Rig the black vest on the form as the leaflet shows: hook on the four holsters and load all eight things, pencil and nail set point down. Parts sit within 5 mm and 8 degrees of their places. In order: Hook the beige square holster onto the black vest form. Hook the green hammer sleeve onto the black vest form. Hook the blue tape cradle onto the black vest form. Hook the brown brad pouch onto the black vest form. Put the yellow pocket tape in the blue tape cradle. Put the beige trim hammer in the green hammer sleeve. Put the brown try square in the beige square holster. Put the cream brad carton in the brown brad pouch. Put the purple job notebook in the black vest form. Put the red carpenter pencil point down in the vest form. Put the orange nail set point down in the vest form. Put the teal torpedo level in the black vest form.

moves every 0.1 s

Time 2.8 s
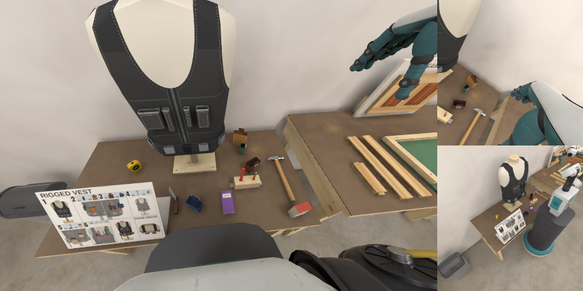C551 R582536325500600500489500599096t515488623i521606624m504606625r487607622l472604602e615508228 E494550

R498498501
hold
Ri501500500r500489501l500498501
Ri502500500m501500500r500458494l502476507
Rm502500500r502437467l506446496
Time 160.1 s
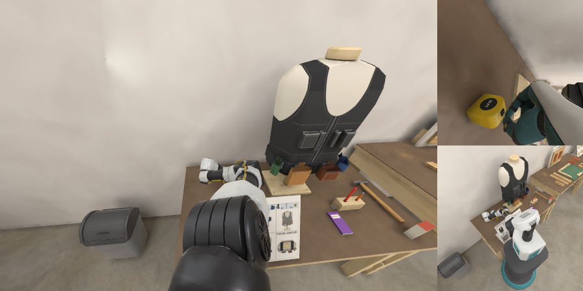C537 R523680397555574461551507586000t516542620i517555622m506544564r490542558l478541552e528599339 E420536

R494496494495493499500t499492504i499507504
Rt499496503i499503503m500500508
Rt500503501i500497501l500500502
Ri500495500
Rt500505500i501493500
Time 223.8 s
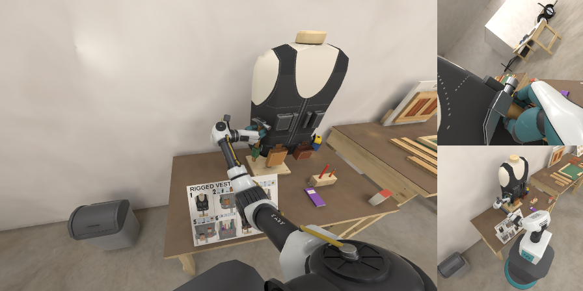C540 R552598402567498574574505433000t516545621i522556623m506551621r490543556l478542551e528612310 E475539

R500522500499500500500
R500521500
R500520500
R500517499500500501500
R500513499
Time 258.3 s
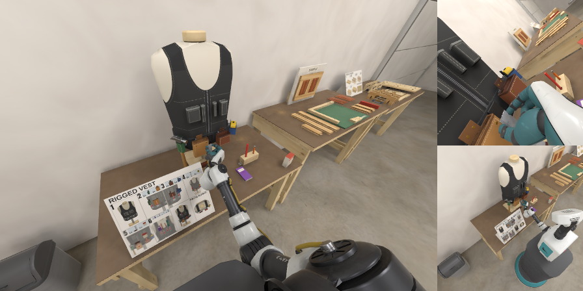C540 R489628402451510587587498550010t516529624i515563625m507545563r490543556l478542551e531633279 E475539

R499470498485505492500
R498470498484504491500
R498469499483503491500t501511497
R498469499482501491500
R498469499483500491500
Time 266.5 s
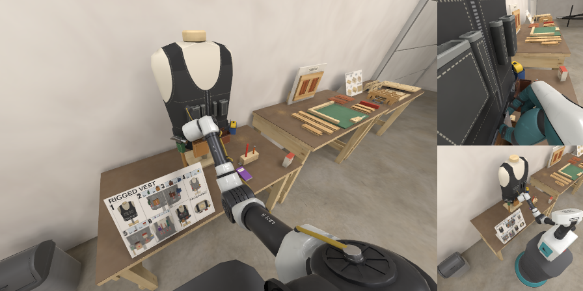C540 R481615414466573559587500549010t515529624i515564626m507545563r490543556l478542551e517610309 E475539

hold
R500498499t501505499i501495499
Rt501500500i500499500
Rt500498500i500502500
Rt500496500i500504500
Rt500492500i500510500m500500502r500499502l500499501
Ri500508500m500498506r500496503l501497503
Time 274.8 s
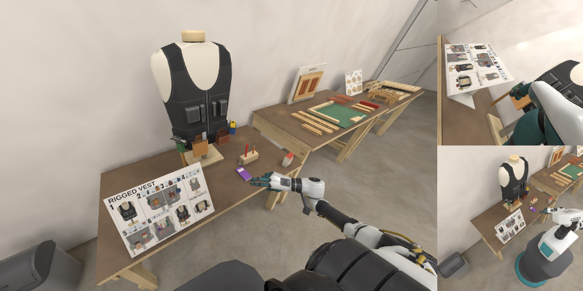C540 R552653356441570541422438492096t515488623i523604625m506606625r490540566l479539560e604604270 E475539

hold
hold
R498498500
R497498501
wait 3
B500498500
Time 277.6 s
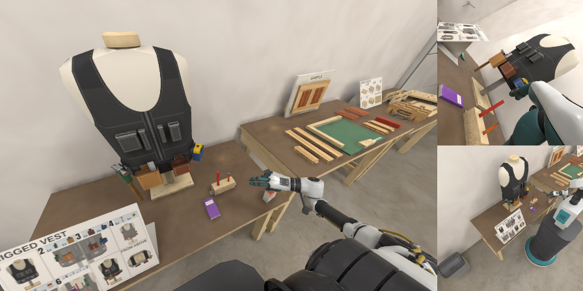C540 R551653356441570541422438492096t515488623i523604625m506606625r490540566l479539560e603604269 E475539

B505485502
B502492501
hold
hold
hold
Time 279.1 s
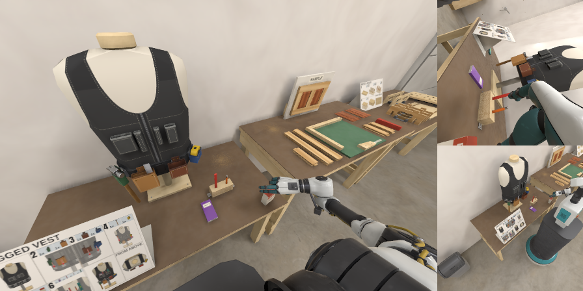C540 R565660356451573549413462470095t515491624i523599626m506603625r490540566l479539560e606601273 E475539

R522511497510491487500
R521510498510491488500
R519508498509491488500
R517507498508491489500
R513505498507491490500
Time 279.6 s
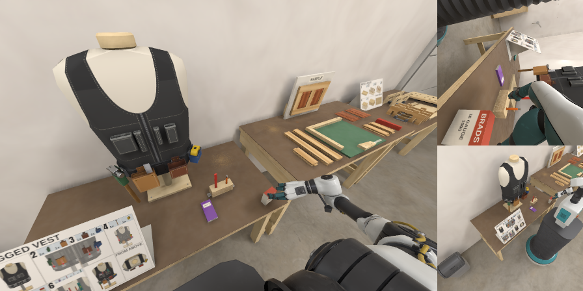C540 R577666355458573554414487451095t515491624i523599626m506603625r490540566l479539560e606599275 E475539

R508504499507492492500
R504502499505493494500
R502500499504495496500
R500498500502497498500
hold
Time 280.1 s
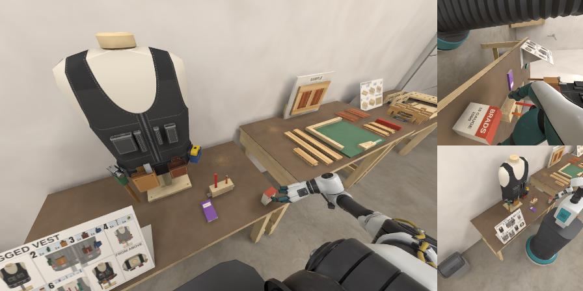C540 R580668355459572556419500441095t515491624i523599626m506603625r490540566l479539560e606598276 E475539

hold
hold
R494508506500500499500t500502501m500499500
R489518513t500507502i501502500m500496501r500500499l500500499
R485522518t500502500i501504499m500498500r499500500l501500500
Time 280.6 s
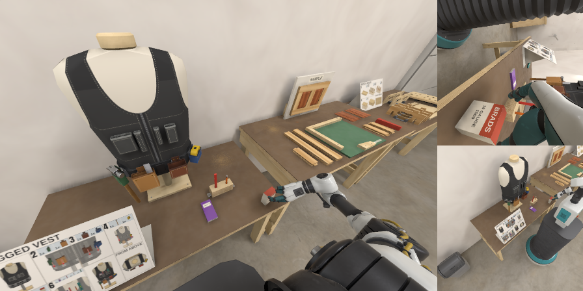C540 R577673359459572556419500441091t515495625i524600626m506601626r490540566l479539559e601603279 E475539

R485521518t500505501i500501500m500497500r500500499l500500499
R487518515t500499500i500502500m501500500r500500501l500500501
R490513511t500504501i500498500m500497500r500500499l500500499
R494505505t500499500i500502500m500499500r500500501l500500501
R497500501t500504501i500501500m500498500r500500499l500500499
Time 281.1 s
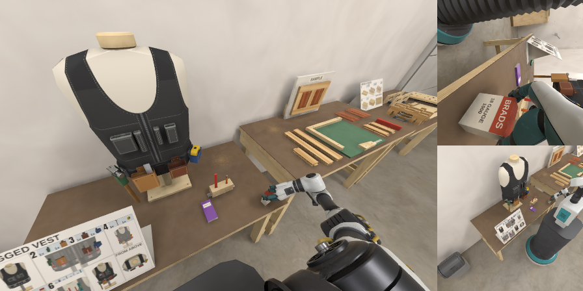C540 R573680365459572556419500441088t515496625i524601626m506598625r490540566l479539559e589610289 E475539

Rt500507501i500499500m500496500r500500497l501500497
Rt500509501i500497501l501500497
Ri500497501r500500497l501501497
Rt500490498i500502499m500505500r500500502l500500502
Ri500504499r500500502
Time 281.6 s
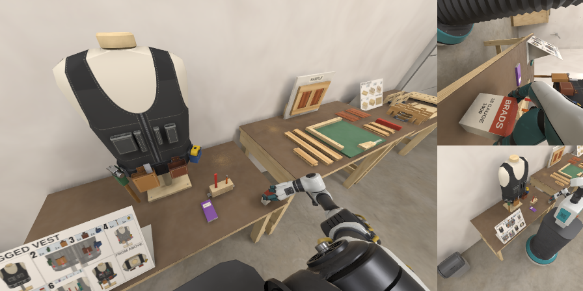C540 R573680365459572556419500441084t515499626i524599626m506598626r490540564l479539557e589610289 E475539

R500497499i500503499r500500502l500500503
Rr500500502
R499498498i500502499l500500501
Ri500500499
Ri500499500
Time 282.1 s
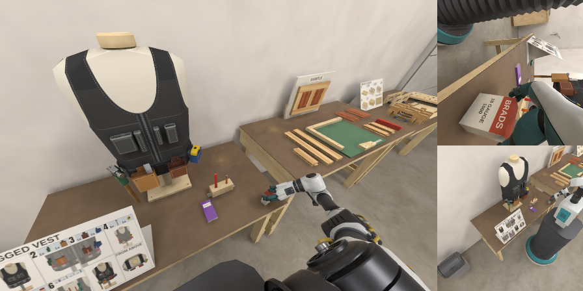C540 R573680365459572556419500441092t515494625i524601625m506600626r490540566l479539560e589610289 E475539

R499498499
Rt500504500i500494501m500496500
Ri500495500
Ri500496500m500495500
Rt500503500i500497500m500495500
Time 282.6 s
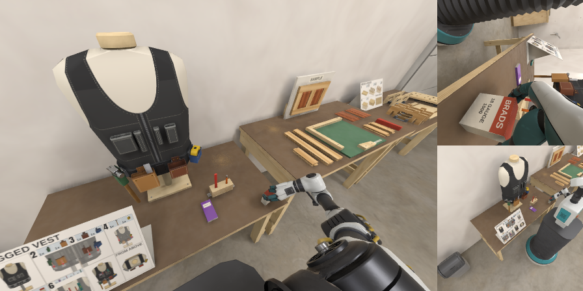C540 R573680365459572556419500441082t515498625i523595626m506595625r490540566l479539560e589610289 E475539

Rt500504500i500496500m500495500
Ri500496500m500495500
Rt500503500i500496500m500495500
Rt500503500i500496500m500501500
Rt500503500i500496500m500502500
Rt500503500i500501500
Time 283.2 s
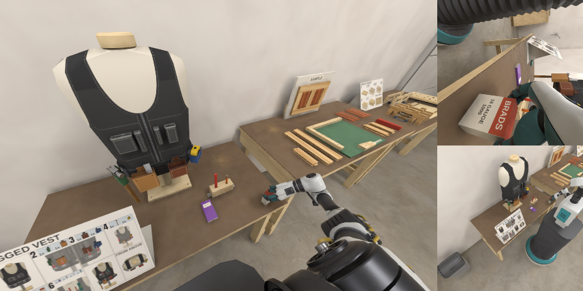C540 R573680365459572556419500441072t515504625i523589626m506592626r490540566l479539560e589610289 E475539

Rt500503500
Rt500499500i501500500
Rt500509500i500494500m500494499r500501499l500500499
Rt501521499i499488500m500489499r500500497l501500497
Rt502529497i499485500m500486499
Rm500488499r500500497l501500497
R499494499t502530496i499483499m500486498r500500497
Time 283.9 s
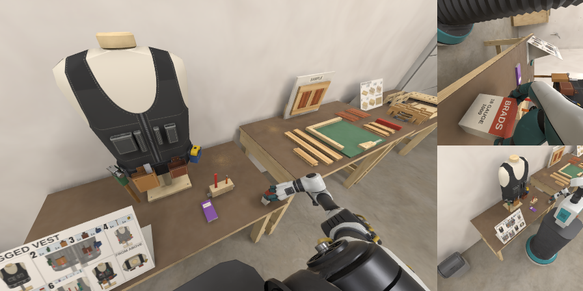C540 R573680365459572556419500441066t515507625i524588626m506588625r490540563l479539557e589610289 E475539

R499488499r500500497l500500498
R499482500500501500500t501529496r500500497l500500498
R498480499r500500497l500501498
R498482498
Rr500501498l500501498
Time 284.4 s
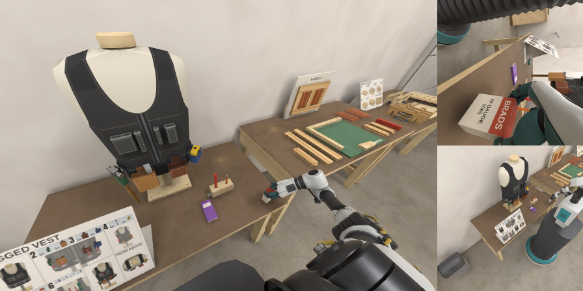C540 R573674365460572556419500442066t516507625i524588626m506588625r491540558l479540553e594607285 E475539

hold
R499498500
Rr499501499l500501499
R497496499
R490490499499498500500
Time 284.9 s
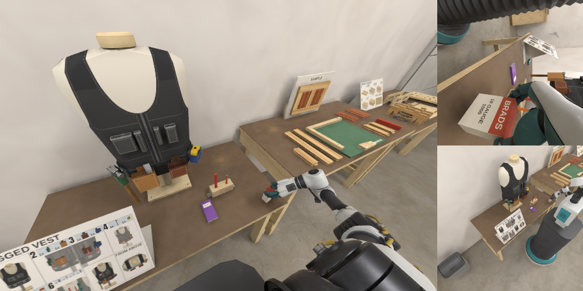C540 R572673365460572556419500442066t516507625i524588626m507588625r490541557l478541551e595607285 E475539

R481483500498496500500r500502499
R470475501497494499500
R461470501497493499500
R456466500497493499500
R456465499497494499500
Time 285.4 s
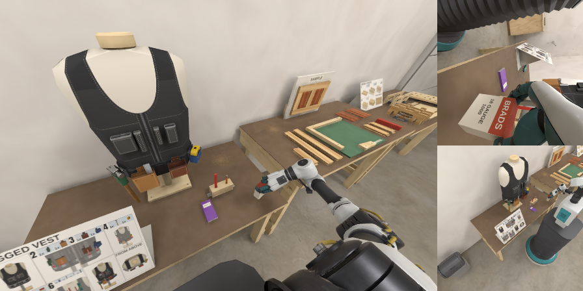C540 R556661365456575548425498434066t516507625i524588626m507588625r490543556l478541551e596605286 E475539

R455464499498494499500
R455464498499495499500
R455464497499496499500
R455464497499496500500
R455465496500497500500
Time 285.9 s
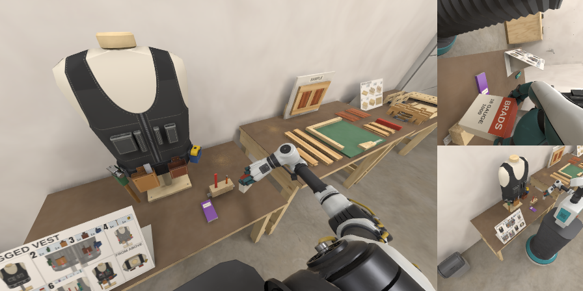C540 R533644364454578543431498428066t516507625i524588626m507588625r490543556l478541551e592606290 E475539

R455465496
R455464495
R456464495501500500500
R455464494
R455464494501501500500
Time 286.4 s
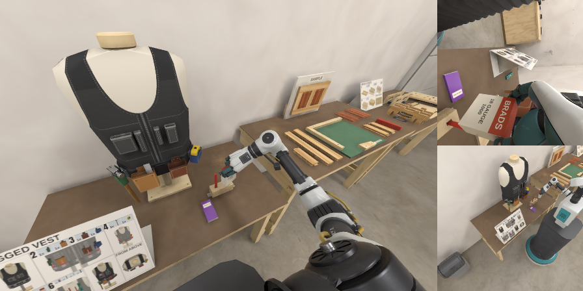C540 R510626362454578543431500427066t516507625i524588626m507588625r490543556l478541551e581611297 E475539

R455465494501503501500
R454465494501504501500
R454466493501505501500t500529496i499484499
R453466494501506501500
R452467495502507502500
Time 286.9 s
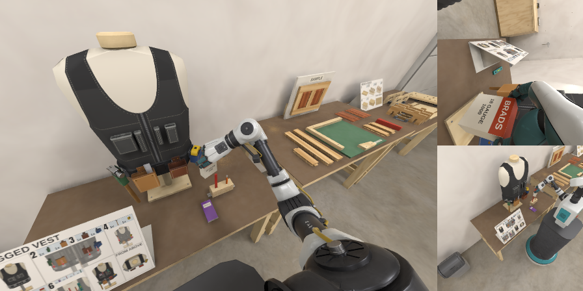C540 R486609359457576548426500433066t515507625i524588626m507588625r490543556l478541551e560615306 E475539

R451470495502508503500
R450475497502510503500
R451480500503511503500
R455489504504512503500
R463498506504512502500
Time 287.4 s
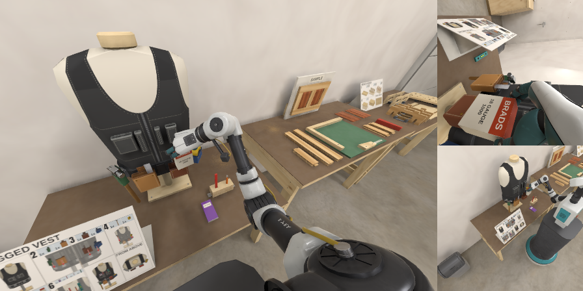C540 R462598360463572559415499448066t515507625i524588626m507588625r490543556l478541551e533617307 E475539

R475504507504510501500
R485504506503507501500
R494503503502504501500
hold
hold
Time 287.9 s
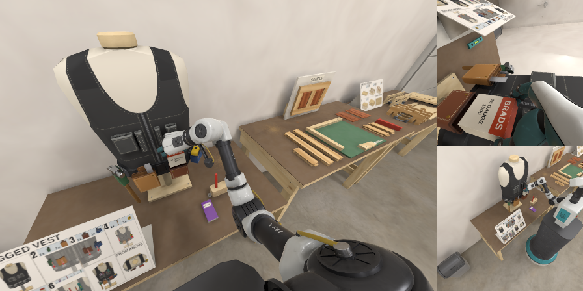C540 R455601363469569565409500458066t515507625i525588626m507588625r490543556l478541551e526619303 E475539

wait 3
R499498498
hold
hold
R500498498
hold
hold
R499498498
R499498499t502529496
R498498501
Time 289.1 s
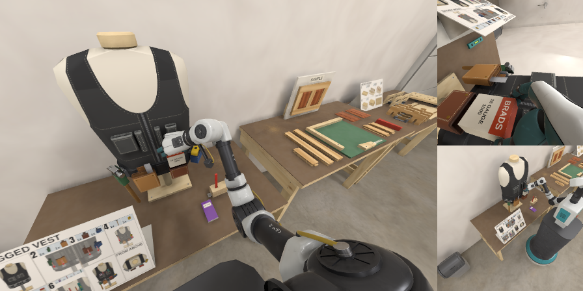C540 R454601363469569565409500458066t515507625i525588626m507588625r490543556l478541551e526619303 E475539

R498499503499500500500
R497500503
R498501502
R499503500
R499504499
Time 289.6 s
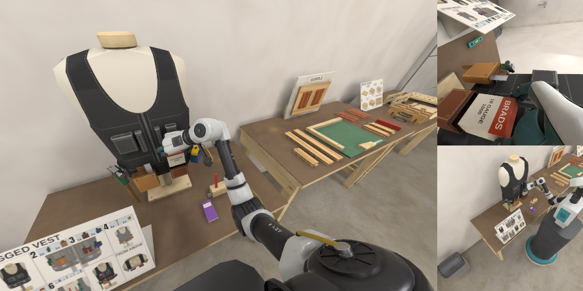C540 R454602365469570564409499458066t516507625i525588626m507588625r490543556l478541551e525618303 E475539

R499504499
R499503499
R500503498
R500503498
R500503498
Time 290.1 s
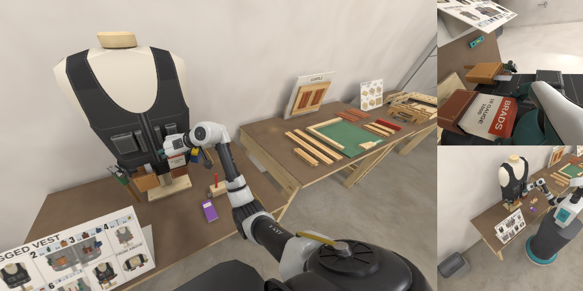C540 R454605365469570565409499458066t516507625i525588626m507588625r490543556l478541551e526620302 E475539

R499504499
R499504499
R499503498
R500503498
R500503498
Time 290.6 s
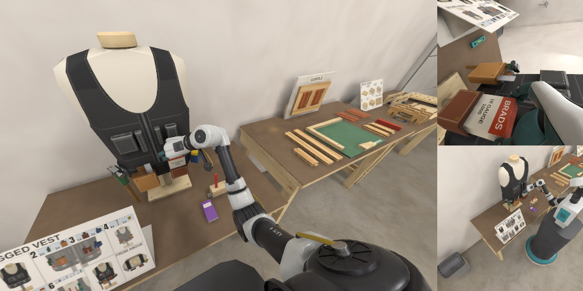C540 R453608365469570565409499458066t516507625i525588626m507588625r490543556l478541551e527621301 E475539

R500504499
R499504499
R499504499
R499503498
R499503498
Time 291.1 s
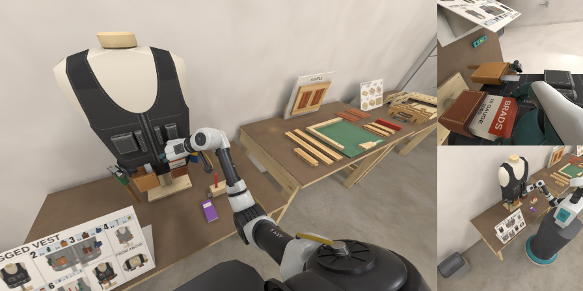C540 R453611365469570564409499458066t516507625i525588626m507588625r490543556l478541551e527622299 E475539

R500503498
R500504499
R500504499
R499503499
R499503498
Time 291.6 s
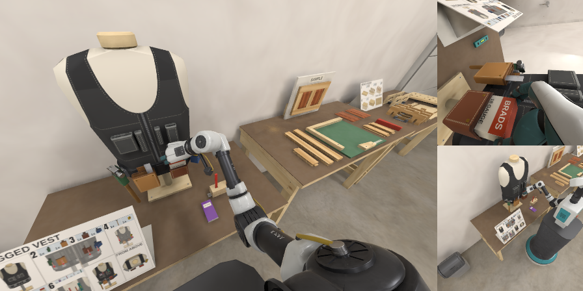C540 R453614365469570564409499458066t516507625i525588626m507588625r490543556l478541551e528623298 E475539

R499503498
R500504498
R500503499
R500503499
R499503499
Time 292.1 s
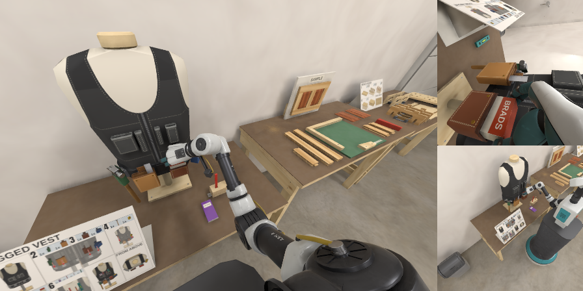C540 R453617366469570565409499458066t516507625i525588626m507588625r490543556l478541551e528624297 E475539

R499504498
R499504498
R500504498
R500503499
R500502499
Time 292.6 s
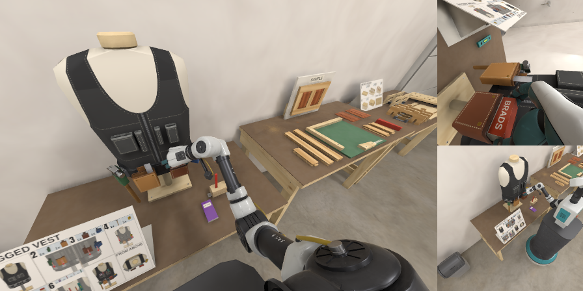C540 R453620366469570564409499458066t516507625i525588626m507588625r490543556l478541551e529625295 E475539

hold
hold
R499499499t500522498i499488500m499490499
Rt500508500i500496500m500497500
R499498498t500499500i500501500m500501500
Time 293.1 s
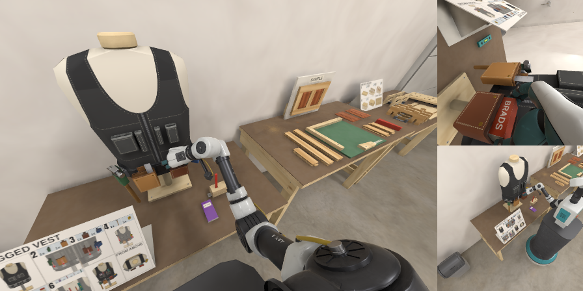C540 R453621366469570565409499458068t515506625i525589625m507589625r490543556l478541551e529625295 E475539

R500498498499501500500t501497500i500503500m500503500
Rt500496500i500505500m500505500
R500498499500500500500t500490500i500509500m500509500r500498504l500499501
Rt500492500i499506500m500506500r500499504l500498505
Rt500496500r500498507l500499504
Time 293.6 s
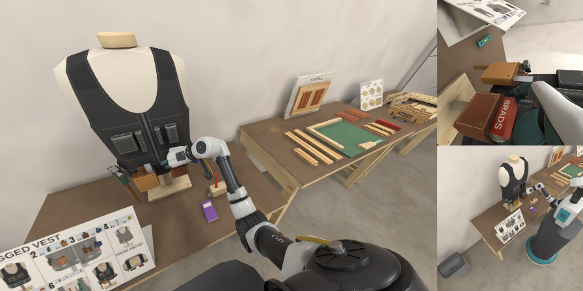C540 R453621366469570564409499458087t515496625i524598626m507598625r490541560l478540554e529625295 E475539

hold
Rr500500503l501500502
Rr500500502
Rr500500502l500500502
R500497497l500500502
R502493493r500500501
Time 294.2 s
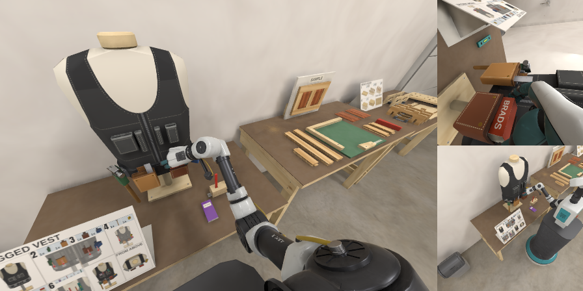C540 R453620365469570564409499458087t515496625i524598626m507598625r490540565l478540558e529625295 E475539

R504488489
R506484485l500500501
R507483483
R512489481497496499500
R517499480493492498500l501499501
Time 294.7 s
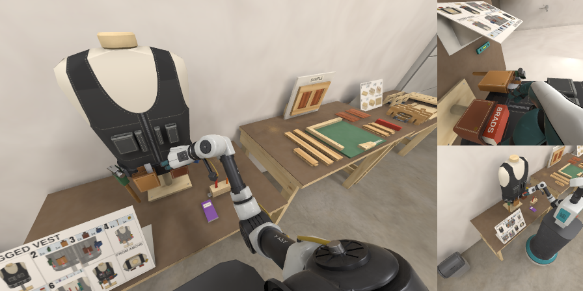C540 R458614357468572561411498455087t515496625i524598626m507598625r490540566l478540559e532626295 E475539

R523517483490491495500
R526534487488492493500
R526543492487495493500
R524546495488498493500
R522548497488500492500
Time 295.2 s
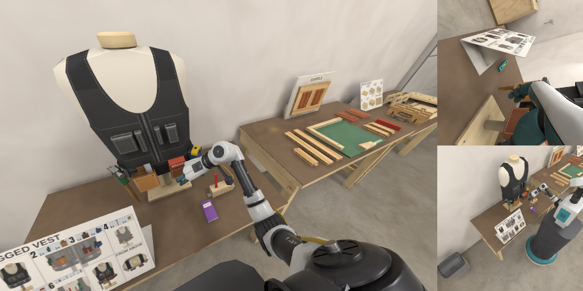C540 R472635352472587541415498447087t515496625i524598626m507598625r490540566l479539560e543627294 E475539

R521549499488501492500
R519549500489502492500
R519550501489503493500
R517550502490504493500
R514549502491505494500
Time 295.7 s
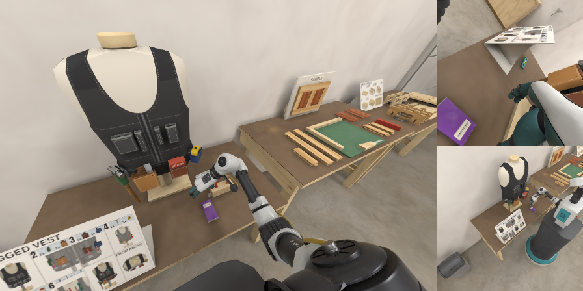C540 R482662352486596524413499451087t515496625i524598626m507598625r490540566l479539560e547628291 E475539

R510544502492505494500
R507539502493504495500
R503530503495503496500
R501522502496503497500
R500510501
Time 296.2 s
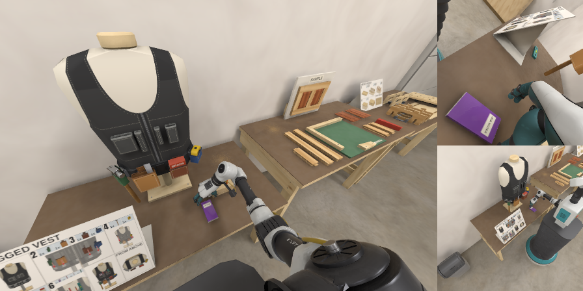C540 R485680354494599514410500457087t515496625i524598626m507598625r490540566l479539560e544627293 E475539

R500502499
hold
hold
hold
R499499499
R499500499t500503500i500496500m500495500
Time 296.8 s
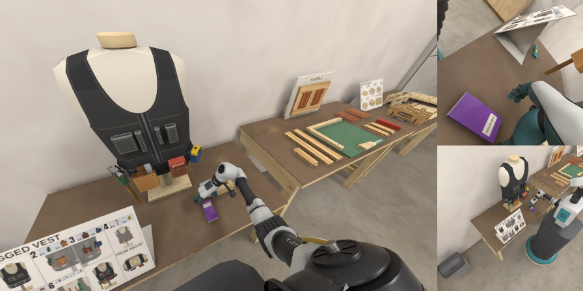C540 R485680354494599514410500457086t515496625i524598626m507598625r490540566l479539560e544627293 E475539

R499508500
R499516502t500503500i500496500m500495500
R498522502t499503500i500496500m500497500
R497523503i500497500
R497522502t500503500
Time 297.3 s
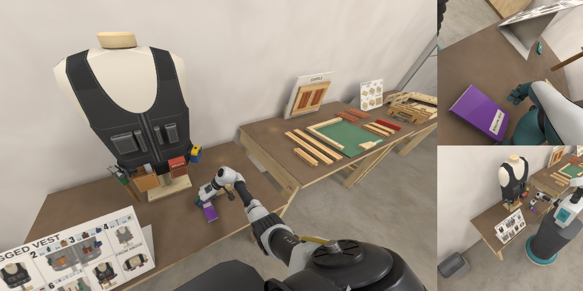C540 R484690355494599514410500457075t515501625i524591626m507591625r490540566l479539560e541627294 E475539

R498520502t500505500i500498500m500496500l500500499
R499515501t500501500i501500500m500499500
R499511501t500505500i500497500m500497500
Rt500499500i500501500m500502500
hold
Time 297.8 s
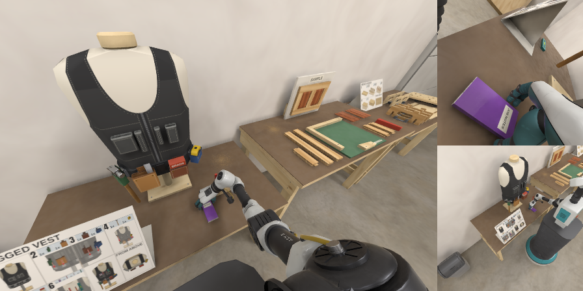C540 R484697356494599514410500457069t515505625i524590626m507590625r490540566l479539559e538625296 E475539

R500498499
R500499499
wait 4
R500498500
hold
hold
hold
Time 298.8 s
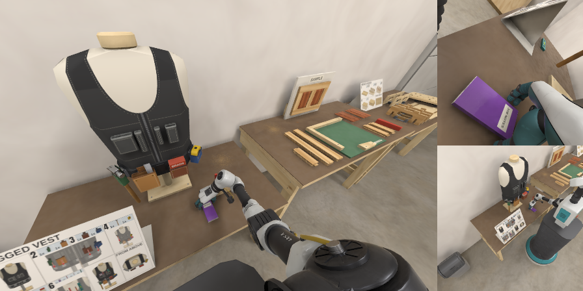C540 R484697356494599514410500457072t515504625i524591626m507591625r490540566l479539559e538625297 E475539

Rt500502500i500496500m500495500
hold
Ri500496500m500495500
Rt500502500i500496500m500495500
Ri500496500m500495500
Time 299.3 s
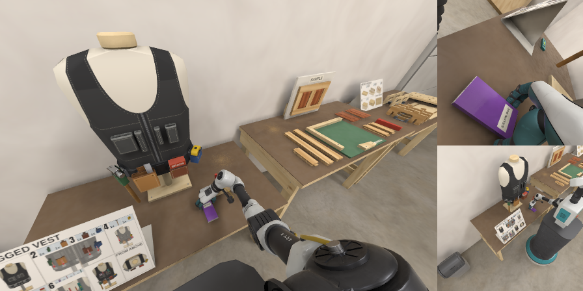C540 R484697356494599514410500457063t515506625i524585626m506584625r490540566l479539559e538625297 E475539

Rt500502500i500495500m500495500
Rt500502500i500495500m500495500
Rt500502500i500495500m500495500
Rt500502500i500495500m500495500
Rt500498500i500495500m500500499
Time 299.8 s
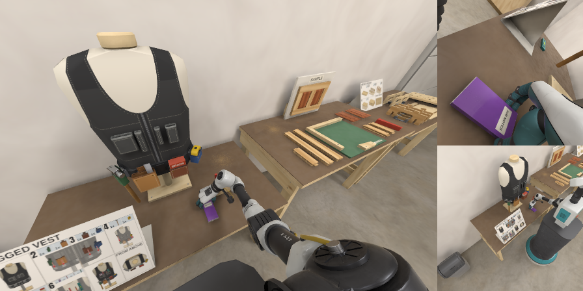C540 R484697356494599514410500457056t515507625i524578626m506577626r490540566l479539559e538625297 E475539

Ri500498500m500501500
Rt500507499i500497499m500496499
Rt501517499i499493499m500491499r500500497l500500498
Rt501522498i499489498m500489497l501500497
R499493499r500500497
